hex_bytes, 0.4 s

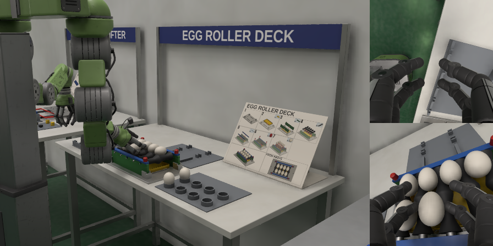R -207 477 1625, 54 52 67, 57 36 -74, 56, tips 18 -36 147, 18 35 147, -18 27 145, -18 -28 145. L -596 446 1897, 0 100 0, 59 0 81, 22, tips 18 18 147, 18 -19 147, -18 -19 147, -18 19 146. Base. Camera 1434, 0 23 97, 100 0 0

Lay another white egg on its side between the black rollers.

8767E67B380080080050980078F8018008658018009388218006E3821800800800800800800D40800800800800800800800800800800800800800800800
